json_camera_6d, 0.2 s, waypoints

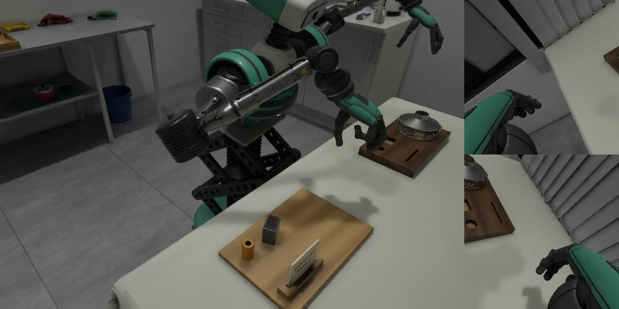R 285 -27 768, 1 82 57, 97 12 -19, 52, tips 15 14 124, 24 81 125, 6 80 126, -10 41 66, -22 39 59. L 660 -383 1183, -1 82 57, -79 -36 50, 96, tips 15 12 123, 21 -106 124, 4 -106 125, -13 -107 122, -28 -104 102. Base. Camera 1448, 1 -82 -57
{"right": {"position": [0.285, -0.027, 0.768], "rotation": [0.228, -0.552, 0.802, 0.974, 0.124, -0.191], "gripper": 0.052, "thumb": [0.015, 0.014, 0.124], "index": [0.024, 0.081, 0.125], "middle": [0.006, 0.080, 0.126], "ring": [-0.010, 0.041, 0.066], "little": [-0.022, 0.039, 0.059]}, "left": {"position": [0.660, -0.383, 1.183], "rotation": [-0.616, 0.441, -0.652, -0.787, -0.358, 0.502], "gripper": 0.096, "thumb": [0.015, 0.012, 0.123], "index": [0.021, -0.106, 0.124], "middle": [0.004, -0.106, 0.125], "ring": [-0.013, -0.107, 0.122], "little": [-0.028, -0.104, 0.102]}, "base": [0.000, 0.000, 0.000]}

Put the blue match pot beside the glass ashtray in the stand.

{"right": {"position": [0.242, -0.004, 0.739], "rotation": [0.261, -0.547, 0.795, 0.965, 0.143, -0.219], "gripper": 0.049, "thumb": [0.015, 0.015, 0.124], "index": [0.024, 0.080, 0.125], "middle": [0.006, 0.078, 0.126], "ring": [-0.010, 0.041, 0.066], "little": [-0.022, 0.039, 0.059]}, "left": {"position": [0.660, -0.383, 1.183], "rotation": [-0.616, 0.442, -0.652, -0.788, -0.358, 0.502], "gripper": 0.096, "thumb": [0.015, 0.012, 0.123], "index": [0.021, -0.106, 0.124], "middle": [0.004, -0.106, 0.125], "ring": [-0.013, -0.107, 0.122], "little": [-0.028, -0.104, 0.102]}, "base": [0.000, 0.000, 0.000]}
